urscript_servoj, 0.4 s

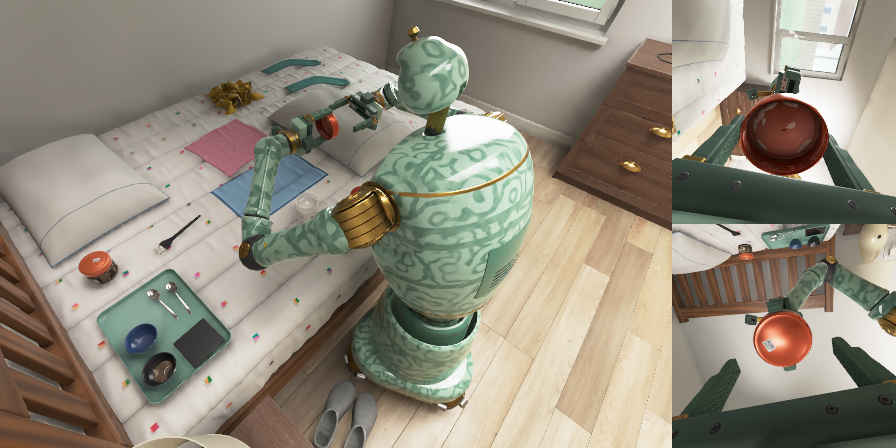R joints 68 47 -45 112 149 -52 -56, 527 -57 340, 0 100 -1, -99 0 -13, 110. L joints 62 35 -37 111 133 -57 -131, 528 16 342, 0 -100 -1, -12 -1 99, 88. Torso joints 125. Base. Camera -158 587 923, 48 -44 -76, -65 -76 2
servoj([1.1785, 0.8215, -0.7814, 1.9484, 2.6050, -0.9065, -0.9706]) # right
rq_move(1) # right
servoj([1.0905, 0.6050, -0.6374, 1.9421, 2.3229, -0.9966, -2.2912]) # left
rq_move(50) # left
set_torso([0.125])
set_base([0.000, 0.000, 0.0000])

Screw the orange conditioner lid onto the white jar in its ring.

servoj([1.1978, 0.7870, -0.8084, 1.9511, 2.5605, -0.8671, -0.9553]) # right
servoj([1.0888, 0.6033, -0.6374, 1.9407, 2.3215, -0.9943, -2.2921]) # left
rq_move(104) # left
